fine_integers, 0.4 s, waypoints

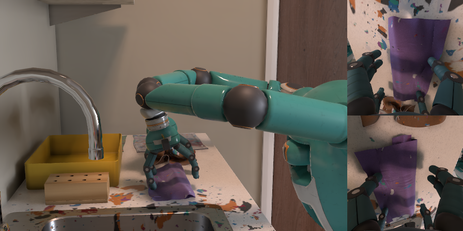R 510 -61 33, -27 1 -96, -96 -1 27, 100, tips 0 -59 145, 12 58 147, -12 57 146. L 519 63 33, -26 0 -97, 97 0 -26, 100, tips 0 59 146, 12 -58 147, -12 -58 147. Base. Camera 637 1159 412, -11 -98 -18, -99 11 -1
50971,-6087,3310,20820,-20701,-2967,9970,0,-5913,14531,1151,5789,14689,-1152,5746,14644,51889,6282,3252,-20804,-20782,2748,9988,0,5895,14557,1151,-5819,14677,-1152,-5787,14687,0,0,0

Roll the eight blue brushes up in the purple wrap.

51599,-6055,3186,20801,-20676,-3013,10078,0,-5988,14477,1152,5828,14683,-1151,5785,14638,52397,6267,3081,-20792,-20771,2764,9982,0,5881,14524,1152,-5843,14664,-1151,-5841,14660,-13,23,0
